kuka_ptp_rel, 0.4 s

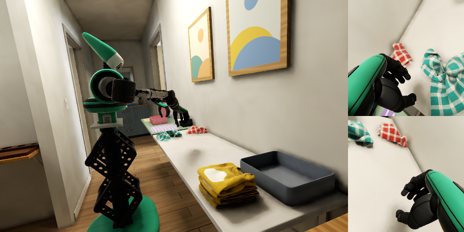R joints 61 79 -72 125 68 -48 15, 423 -217 177, 1 -2 -100, 82 57 0, 30, tips 15 24 124, 21 69 126, 4 69 125, -12 70 121, -28 72 110. L joints 36 76 -45 126 66 -52 14, 420 214 177, 0 -1 -100, -83 56 -1, 30, tips 15 -25 125, 21 -69 125, 4 -70 125, -12 -70 121, -28 -72 109. Torso joints 330. Base. Camera 94 -1245 408, 27 95 -16, 95 -29 -9

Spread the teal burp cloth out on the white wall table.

R: PTP_REL {A1 -0.02, A2 0.12, A3 0.00, A4 0.09, A5 0.01, A6 0.06, A7 0.00}
L: PTP_REL {A1 -0.01, A2 0.06, A3 0.01, A4 0.12, A5 -0.06, A6 0.00, A7 0.10}
L: GRIP(30.0)
SET_base({forward -0.8, left 72.0, turn_left -0.06})
